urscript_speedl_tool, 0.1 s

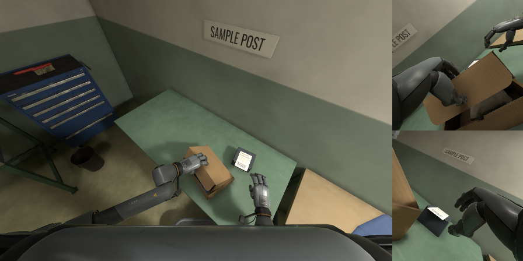R 296 709 211, 11 65 75, 13 -76 64, 50, tips 17 14 124, 27 80 125, 6 80 125, -16 80 121. L 23 659 271, 39 89 25, -74 46 -48, 50, tips 17 -14 124, 27 -80 125, 6 -81 125, -15 -78 121. Base. Head 0 52. Camera 836, 0 79 61, 100 0 0

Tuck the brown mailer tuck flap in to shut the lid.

speedl(in_tool([0.000, 0.000, 0.000, 0.00, 0.00, 0.00]), a=5) # right
rq_move(122) # right
set_thumb([0.000, 0.000, 0.000]) # right
set_index([0.000, 0.000, 0.000]) # right
set_middle([0.000, 0.000, 0.000]) # right
set_ring([0.000, 0.000, 0.000]) # right
speedl(in_tool([0.002, 0.020, 0.012, 0.17, 0.02, -0.01]), a=5) # left
rq_move(163) # left
set_thumb([0.000, 0.000, 0.000]) # left
set_index([-0.001, 0.012, 0.000]) # left
set_middle([0.000, 0.009, 0.000]) # left
set_ring([0.000, 0.000, 0.000]) # left
set_base([0.000, 0.000, 0.00])
set_head([0.00, 0.00])
